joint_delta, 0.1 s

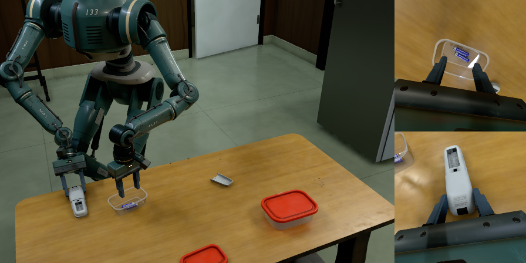R joints 62 -3 -127 67 2 -30 -82, 452 127 517, 50 50 -70, 71 -71 0, 49. L joints 22 43 -30 86 47 -89 -94, 438 349 579, -1 0 -100, 92 -39 -1, 52. Torso joints 249. Base. Camera 1299 964 1385, -80 -34 -50, -38 92 -2

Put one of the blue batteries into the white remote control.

R500500500500500500500490 L503504491496505508458500
